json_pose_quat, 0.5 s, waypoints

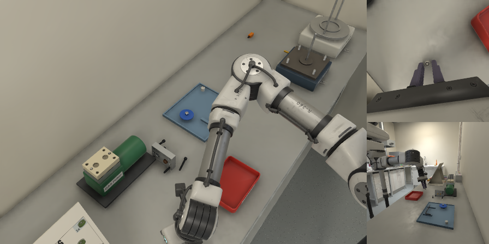R 573 227 22, 28 -15 -95, -44 -90 1, 20. Base. Camera 379 533 866, 36 -55 -75, -82 -57 3
{"arm": {"position": [0.573, 0.227, 0.022], "rotation": [0.042, 0.962, -0.221, 0.154], "gripper": 0.020}, "base": [0.000, 0.000, 0.000]}

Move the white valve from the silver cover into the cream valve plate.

{"arm": {"position": [0.577, 0.225, 0.023], "rotation": [0.002, 0.975, -0.223, 0.001]}}
